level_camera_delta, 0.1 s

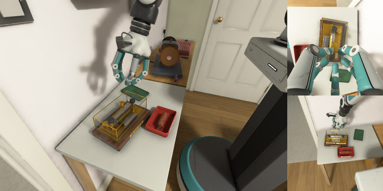R -55 227 412, -28 94 -18, -24 11 97, 31, tips 0 -24 147, 23 -7 147, 14 19 147, -14 19 147, -22 -8 147. Camera 443, 1 59 81, 100 -2 0

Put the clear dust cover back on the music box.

done
